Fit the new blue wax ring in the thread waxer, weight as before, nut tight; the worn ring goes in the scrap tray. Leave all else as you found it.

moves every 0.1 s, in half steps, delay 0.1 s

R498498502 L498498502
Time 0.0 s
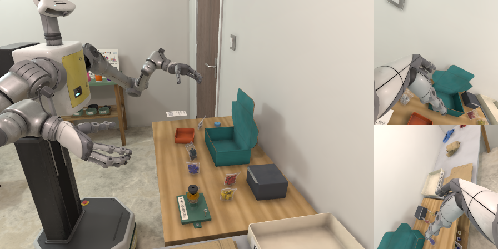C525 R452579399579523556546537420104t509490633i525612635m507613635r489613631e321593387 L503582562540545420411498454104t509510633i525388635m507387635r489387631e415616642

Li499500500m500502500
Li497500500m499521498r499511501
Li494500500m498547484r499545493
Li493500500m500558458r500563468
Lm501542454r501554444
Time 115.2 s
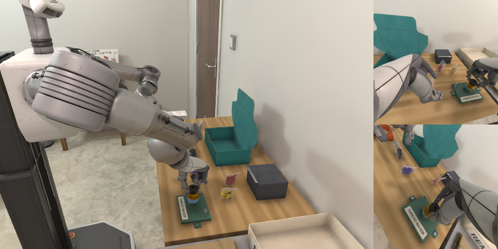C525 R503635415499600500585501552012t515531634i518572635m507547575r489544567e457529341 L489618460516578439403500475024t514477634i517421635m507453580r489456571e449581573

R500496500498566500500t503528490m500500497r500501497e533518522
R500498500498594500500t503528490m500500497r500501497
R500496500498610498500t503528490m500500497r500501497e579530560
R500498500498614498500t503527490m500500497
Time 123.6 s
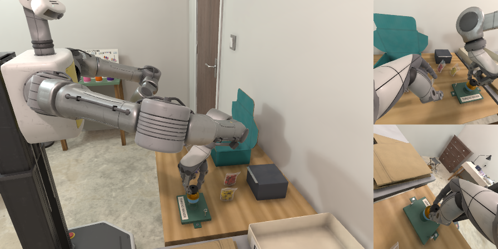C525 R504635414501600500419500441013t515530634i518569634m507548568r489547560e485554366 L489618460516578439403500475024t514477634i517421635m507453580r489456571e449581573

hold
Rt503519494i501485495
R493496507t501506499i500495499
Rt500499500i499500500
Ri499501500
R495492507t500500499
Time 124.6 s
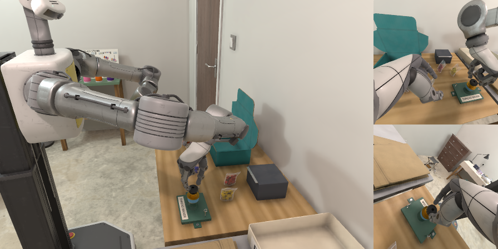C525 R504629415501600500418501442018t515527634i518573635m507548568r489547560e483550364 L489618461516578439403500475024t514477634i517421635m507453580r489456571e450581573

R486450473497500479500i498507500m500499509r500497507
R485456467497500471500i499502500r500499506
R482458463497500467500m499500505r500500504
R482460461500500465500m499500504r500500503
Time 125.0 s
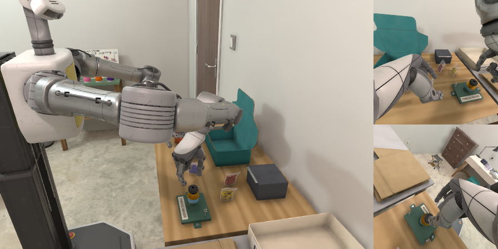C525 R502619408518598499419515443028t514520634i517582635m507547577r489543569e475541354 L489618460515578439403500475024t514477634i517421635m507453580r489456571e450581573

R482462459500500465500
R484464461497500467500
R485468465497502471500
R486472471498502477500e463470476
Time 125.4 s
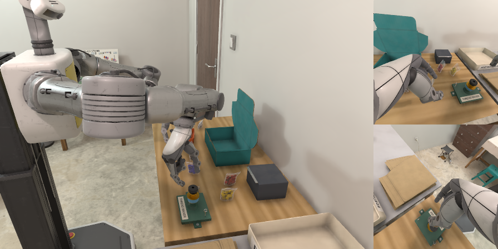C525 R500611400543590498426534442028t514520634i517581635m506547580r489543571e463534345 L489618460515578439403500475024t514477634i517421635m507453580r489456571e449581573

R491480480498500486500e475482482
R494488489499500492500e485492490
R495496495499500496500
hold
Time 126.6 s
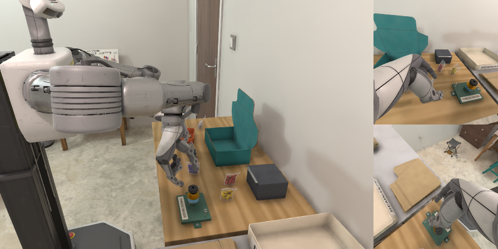C525 R499608395552585497430541442028t514520634i517581635m506547580r489543571e459531342 L489618460516578439403500475024t514477634i517421635m507453580r489456571e449581573

hold
hold
hold
hold
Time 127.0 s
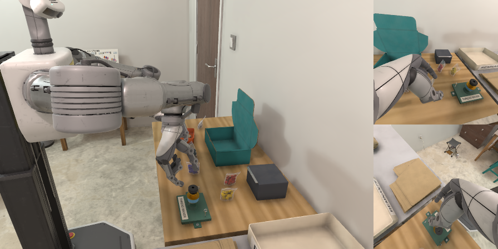C525 R499608395552585498430541442028t514520634i517581635m506547580r489543571e459531342 L489618460516578439403500475024t514477634i517421635m507453580r489456571e449581573

done
